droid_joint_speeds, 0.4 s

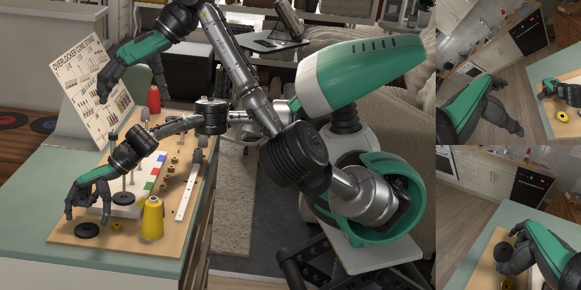R joints 98 20 -77 78 50 -70 84, 690 21 908, 11 37 -92, 96 -28 1, 46, tips 15 5 124, 15 88 125, 7 43 74, -10 40 66, -22 39 60. L joints 136 22 -67 63 75 -106 37, 583 121 1251, 0 0 -100, -100 0 0, 96, tips 15 12 123, 21 -106 124, 4 -106 125, -13 -107 122, -28 -104 102. Torso joints 153. Base. Camera 602 1126 1627, -17 -89 -43, -99 15 8

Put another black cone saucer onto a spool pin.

[-0.08, 0.00, -0.03, 0.01, -0.08, 0.06, 0.04, 0.53, 0.000, 0.000, 0.000, 0.000, 0.000, 0.000, 0.000, 0.000, 0.000, 0.000, 0.000, 0.000, 0.000, 0.000, 0.000, 0.00, 0.00, 0.00, 0.00, 0.00, 0.00, 0.00, 0.00, 0.000, 0.000, 0.000, 0.000, 0.000, 0.000, 0.000, 0.000, 0.000, 0.000, 0.000, 0.000, 0.000, 0.000, 0.000, 0.000, 0.000, 0.000, 0.000]
